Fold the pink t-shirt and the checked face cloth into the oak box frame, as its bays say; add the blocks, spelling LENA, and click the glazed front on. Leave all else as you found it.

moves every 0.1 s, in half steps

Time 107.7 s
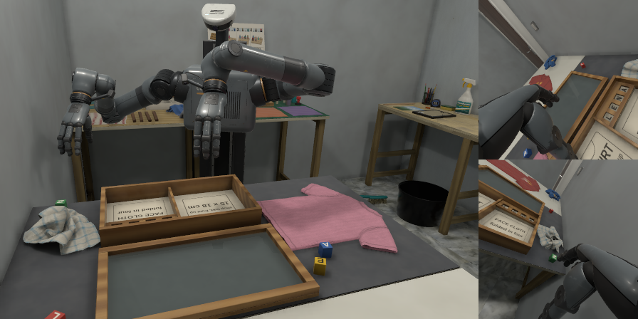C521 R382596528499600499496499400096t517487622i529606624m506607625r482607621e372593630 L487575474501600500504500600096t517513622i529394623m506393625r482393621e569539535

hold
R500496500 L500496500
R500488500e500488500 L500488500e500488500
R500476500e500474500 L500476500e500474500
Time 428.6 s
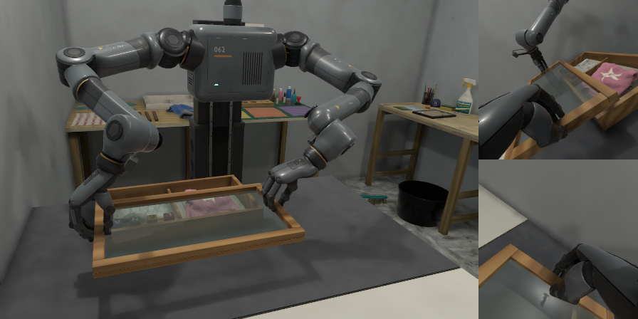C521 R434606420518598496407515467016t516532624i525564625m506565624r486564621e397532501 L534607462482598506593516533015t517469623i525438625m506437625r486437621e606544540

R479498555 L480498559502498501500t505474490r500506498e527494530
R479498556 L480498559e525492529
R477498556 L480498559e523494529
R477498556 L478498558e523492529
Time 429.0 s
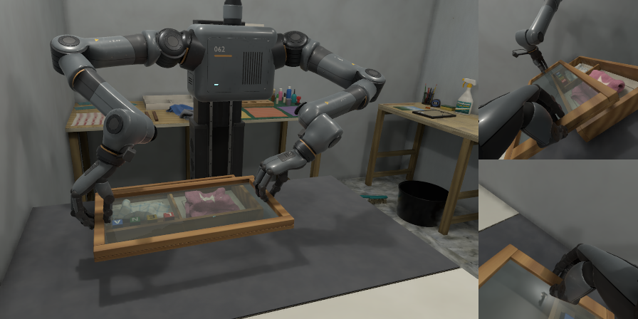C521 R430606432518598496407515466016t516532624i525564625m506565624r486565621e391525508 L529607475481598506593516534015t517470623i525438625m506438625r486437621e611543546

R477498556500500500500 L478498560500498500500
R476496558 L480496559
R476496558 L480498559
R477498556502500501500 L480500559
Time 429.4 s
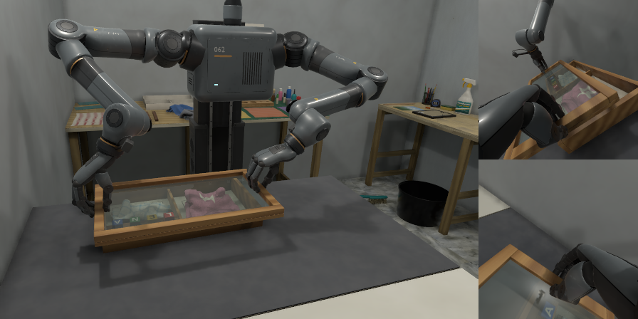C521 R425605444518598496407515466016t515532624i525564625m506565624r486564621e386515515 L524607487481598506593516534015t517470623i525438625m506438625r486437621e616541552

R477498556 L480500559
R477498556 L481500557502498501500
R476500558500500500500 L480502561
R476502558t506531488 L478504560
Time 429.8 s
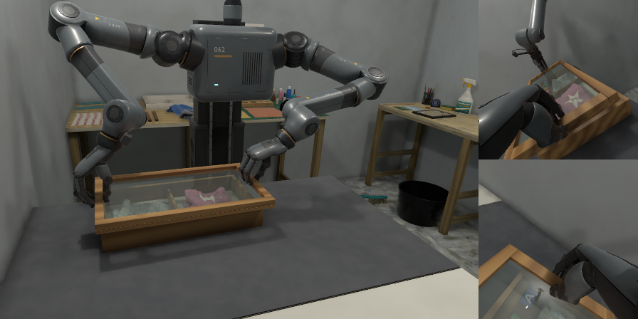C521 R421606456518598497408515465016t516532624i525564625m506565624r486564621e385504521 L519607500481598506592516535015t517470623i525438625m506438625r486437621e618542558

R478506552 L482506551
R483510539 L487510540500498500500
R490516522 L494516523
R493520511502500501500 L497520510
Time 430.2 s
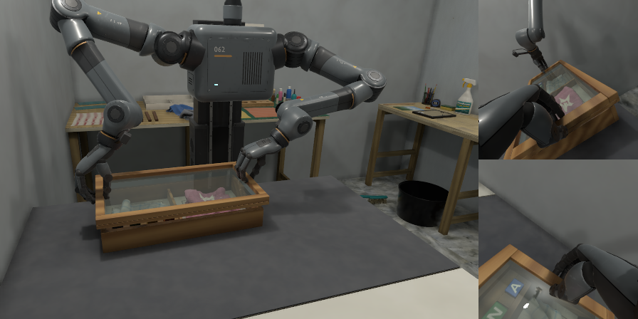C521 R418609464518598497408515465016t516532624i525564625m506565624r486564621e386498524 L517610507481598506592516535015t517470623i525438625m506438625r486437621e619545562

R495514503 L499514502
hold
hold
hold
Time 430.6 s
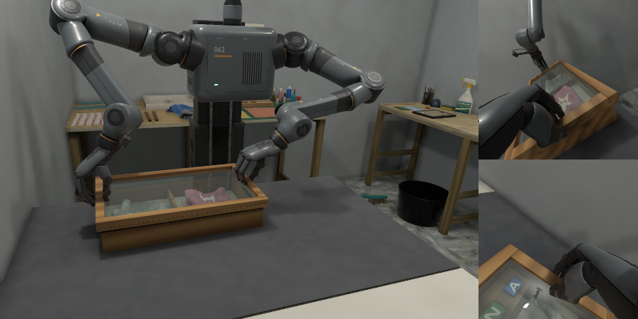C521 R418610464517598498408515465016t516532624i525564625m506565624r486564621e386500524 L516611508481598506592516535015t517470623i525438625m506438625r486437621e619546562

L502500499
R498502499
R498504499498500499500 L501504498499500498500
R496504499 L500506500
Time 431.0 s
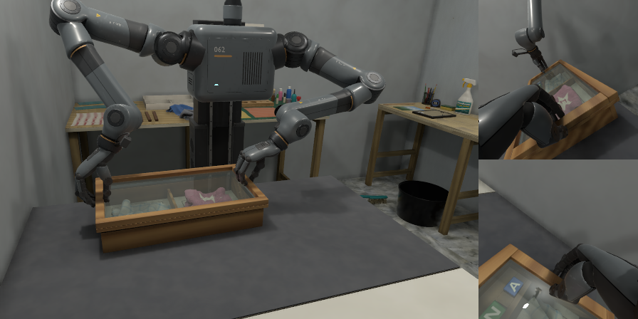C521 R418611464518598497408515464016t516532624i525564625m506565624r486564621e386500524 L516612507482598506592515535015t517470623i525438625m506438625r486437621e618546562

R496504501498502499500 L502506501498498499500
R498504501498502499500 L502506501498498499500
R498506499 L502506501
R498506499498500499500 L502506501
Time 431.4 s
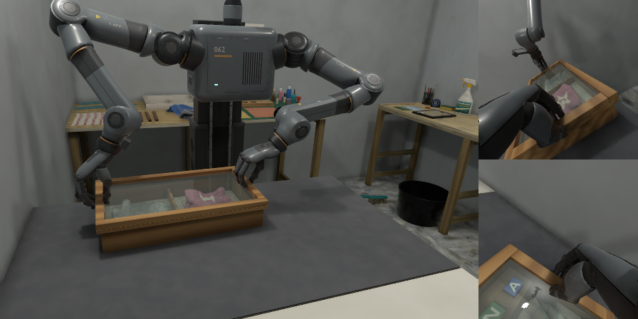C521 R418612464518598496408515464016t516532624i525564625m506565624r486564621e385501523 L516613508482598505592516535015t517470623i525438625m506438625r486437621e618548562

R498506499 L502506501
R498506499 L502506501
R498504501 L502506501
R498504501 L502506501
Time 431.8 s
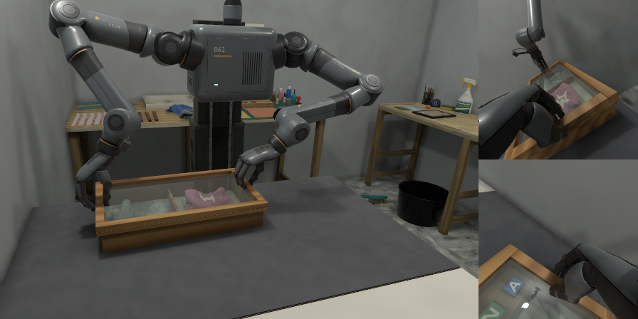C521 R418614464518598495408515464016t516532624i525564625m506565624r486564621e385502523 L516615508482598505592516535015t517470623i525438625m506438625r486437621e618549563

R500504500
L502502499t503474490i499515495r500506497
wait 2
L502498501r500505498
hold
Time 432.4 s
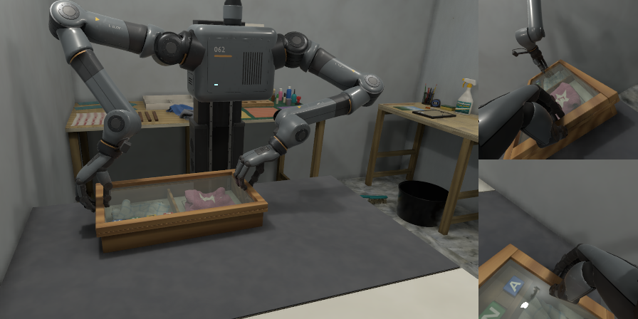C521 R418614464518598495408515464016t516532624i525564625m506565624r486564621e385503523 L516615507482598505592516535015t517470623i525438625m506438625r486437621e617549563

hold
R498500499 L502500501
R498502499 L502502501
R498504501 L501504502
L501504502
R498504501 L501506502
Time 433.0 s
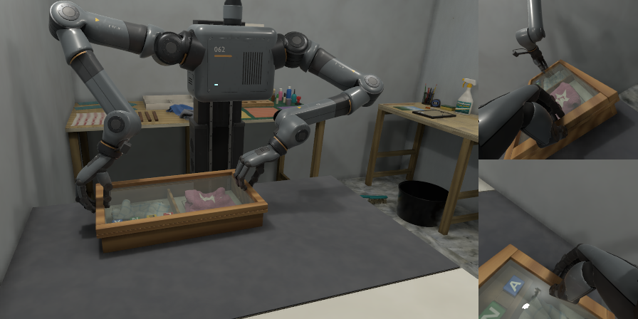C521 R418615464518598495408516464016t516532624i525564625m506565624r486564621e385504523 L516616507481598504592516535015t517469623i525438625m506437625r486437621e617549563

R498506499 L502508501
R498508499
R498510499 L502510501
hold
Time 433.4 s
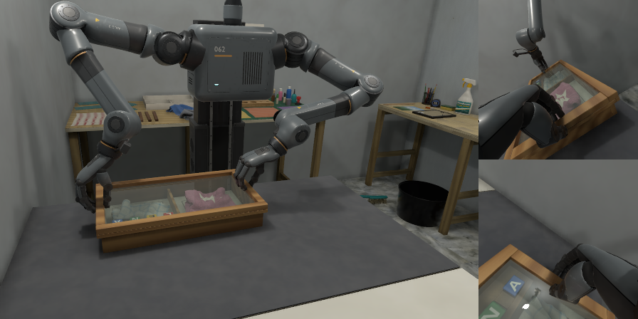C521 R418615464519598495408516464016t516532624i525564625m506565624r486564621e385504523 L516616508481598504592516535015t517469623i525438625m506437625r486437621e617549563

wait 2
L500510500
R498510501 L500512500
R498512501
L502514501
R498514499
R498516499 L500516500
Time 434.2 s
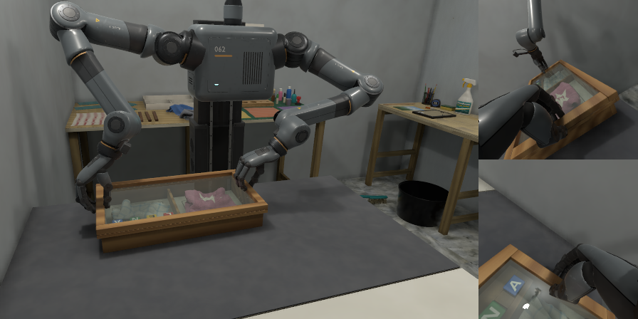C521 R418615464519598495408516464016t516532624i525564625m506565624r486564621e385504523 L516616508481598504592516535015t517469623i525438625m506437625r486437621e617549563

L500518500
R498518501
hold
Rt504531487r500496499
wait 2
R498520501 L500518500
L500520500
R498522501 L500522500
R498524501 Lt503474490i499517494m500509496r500503499
L500524500
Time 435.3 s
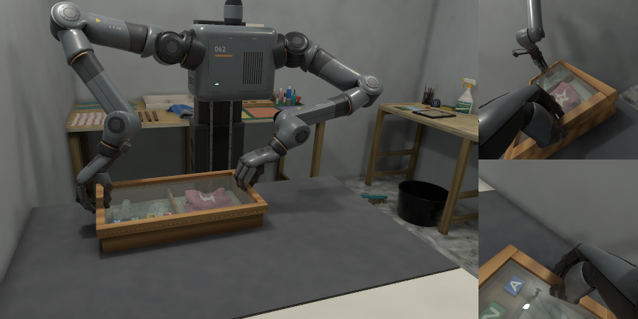C521 R418615464519598495408516464016t516532624i525564625m506565624r486564621e385505523 L516617508481598503592517535015t517469623i525438625m506437625r486437621e617550562

R498526501
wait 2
R498524501 L501522498
R498522501 L501520498
R498518501 L500516500
R498514501 L500512500
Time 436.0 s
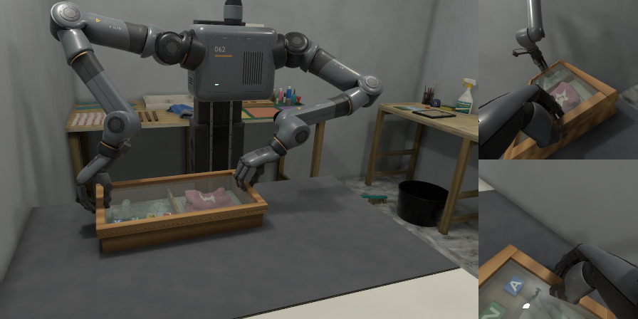C521 R418615464519598495408516464016t515532624i525564625m506565624r486564621e385505523 L516617508481598504592516535015t517469623i525438625m506437625r486436621e617550563

R498510501 L500508500
R498506501 L500504500
R498502501 L500500500
R498498501 L500498500
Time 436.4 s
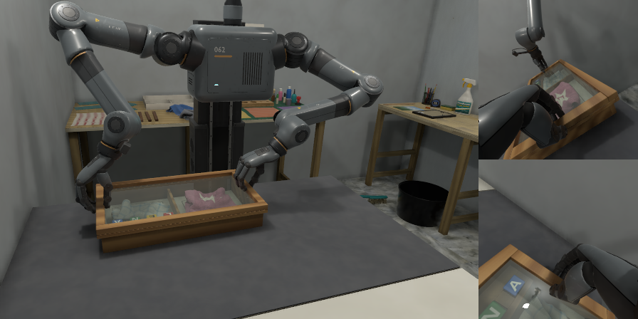C521 R418615464519598495408516464016t516532624i525564625m506565624r486564621e385504523 L516616508482598505592515535015t517469623i525437625m506437625r486436621e617549563

R498496501 L500496500
R498494501 L500494500
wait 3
R500496500 L501498502
R500498500
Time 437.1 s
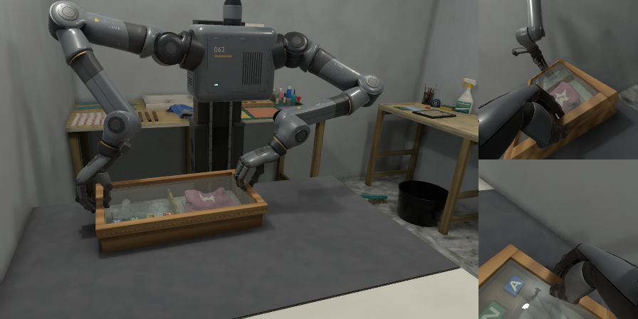C521 R418615464518598496408515465016t515532624i525564625m506565624r486564621e385504523 L516616507482598505592515535015t517469623i525437625m506437625r486436621e617549563

R498500499 L501500502
R500500500
hold
L502502501
R500502500
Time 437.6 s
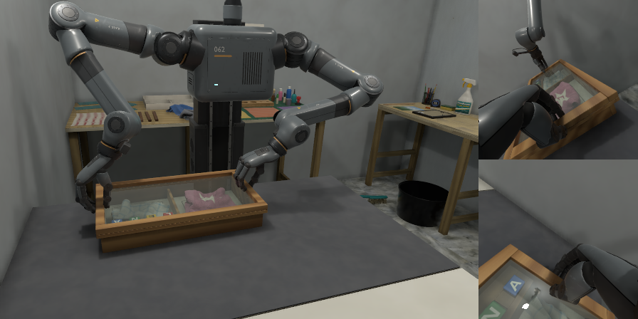C521 R418615464518598495408515465016t515532624i525564625m506565624r486564621e385504523 L516616507482598505592515535015t516469623i525437625m506437625r486436621e617549563

hold
Rt504524491i499488496m500495498r500496499 Lt503481493i499513495m500507497r500502499
Rt501508498i500496499m500498499r500499500 Lt501493498i500505499m500503499r500501500
Rt500499500i500501500m500501500r500501500 Lt500501500i500499500m500499500r500499500
Rt500499500i500501500m500501500r500502500 Lt500501500i500499500m500499500r500499500
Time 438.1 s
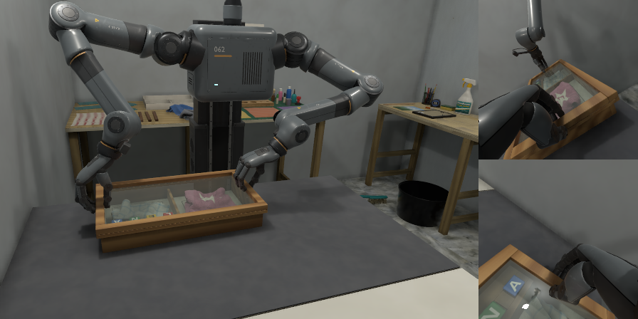C521 R417615464518598495408515465018t515531624i525565625m506565624r486565621e385504523 L516616507482598504592516535017t517470623i525436626m506436625r486435621e617549563

Rt500499500i500502500m500502500r500502500 Lt500502500i500498500m500498500r500498500
Rt500498500i500502500m500503500r500503500 Lt500502500i500498500m500498500r500498500
R500502500t500494499i501506500m500506500r500505500 L499502502t500506500i501494499m500495499r500495500
Rt501486499i501510500m500511500r499509500 Lt500511500i501489499m500490499r499490500
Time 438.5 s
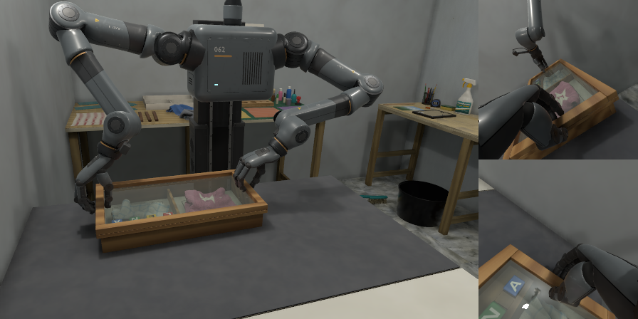C521 R417615464518598495408515465027t515527624i526569625m506570624r485569621e385504523 L517617508482598505592515535026t517474623i525431625m506432625r485431621e617549563

Rt502485499 Lt500509500i501491499
Rt501492500i500504500m500504501 Li500495500m500495500r500496500
Rt501499500m500499501
Rt500503500m500498500 Li500501500
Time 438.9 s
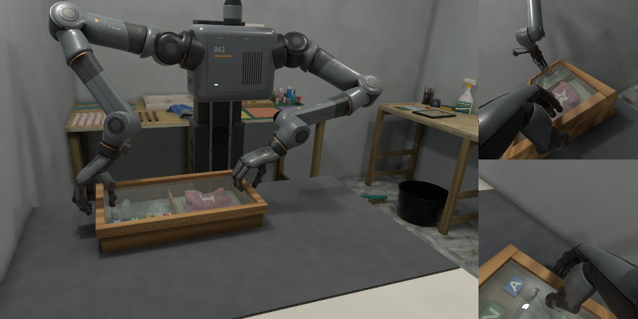C521 R417615464518598495408515465043t517517624i526575625m506576625r485576622e385504523 L517617508482598505592516535041t516481623i526424625m506425625r485425621e617550563

hold
hold
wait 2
R500494500e501494498 L500494500e501488496
R500482500e501482498 L500482500e501478496
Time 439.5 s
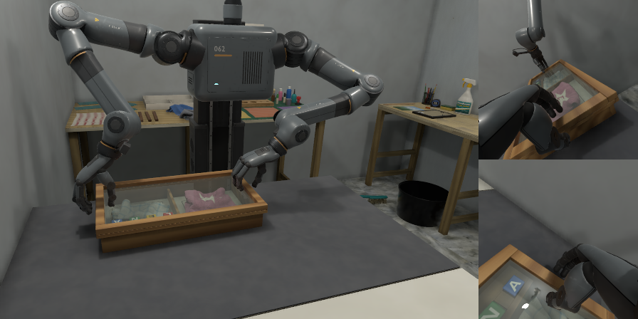C521 R417614464518598495408515465040t517519624i526575625m506575624r485576622e385504523 L516615508482598505592516535040t516482623i526425625m506425625r485425621e617549563

R500470500e500470500 L500470500498500499500e500468500
R499460502e500460500 L500460500e500460500
R500450500e502452501 L500452500e502454501
R500446500e501448502 L500446500e502452501
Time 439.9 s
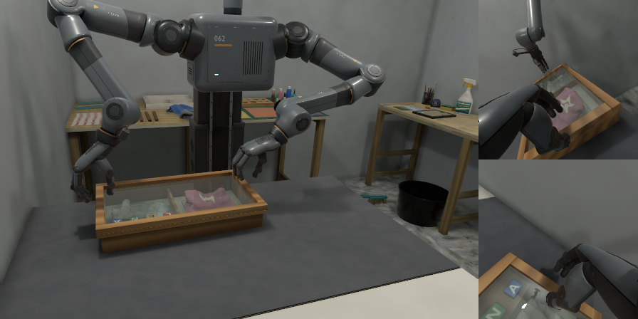C521 R417605464518598495408515465040t517519624i526575625m506575624r485576622e385495523 L516606508482598504592516535040t516482623i526425625m506425625r485425621e618540562

R500452500e502452501 L502452501e502454501
R499458502e500458500 L502458501e500458500
R502458499e500460500 L500460500e500460500
R499460502e500460500 L500458500e500458500
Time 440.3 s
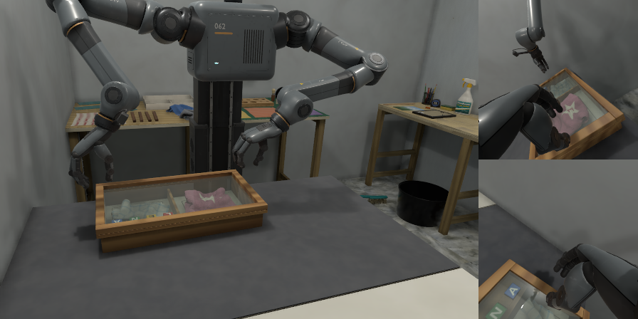C521 R417595464518598495408515465040t517519624i526575625m506575624r485576622e385485523 L517596508482598504592516535040t516482623i526425625m506425625r485425621e618531563

R501458498e500458500 L500458500e500458500
R500462500e500462500 L500462500e500460500
R500462500e500462500 L500462500e500462500
R500460500e500460500 L500460500e500462500
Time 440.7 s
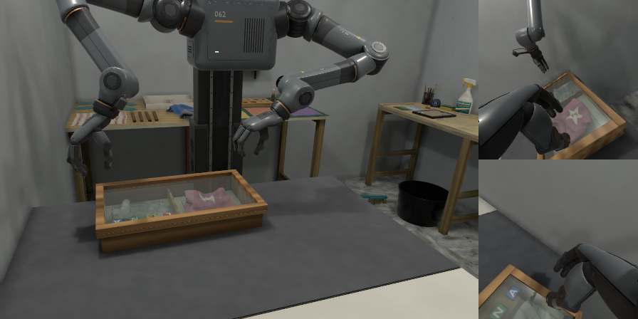C521 R417587464518598495408515465040t517519624i526575625m506575624r485576622e385477523 L517588508482598504592516535040t516482623i526425625m506425625r485425621e618522563

R500460500e500460500 L500462500e500462500
R499462502e500462500 L500462500e500462500
R499464502e500464500 L500462500e500462500
R500464500e500464500 L500462500e500462500
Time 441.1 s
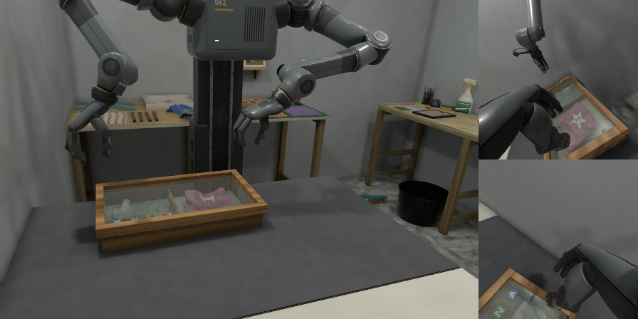C521 R417578464518598495408515465040t517519624i526575625m506575624r485576622e385468523 L517579508482598504592516535040t516482623i526425625m506425625r485425621e618514563

R500464500e501466498 L500466500e500462500
R500470500e499470498 L500472500e498464499
R500482500e499482498 L500482500e498474501
hold
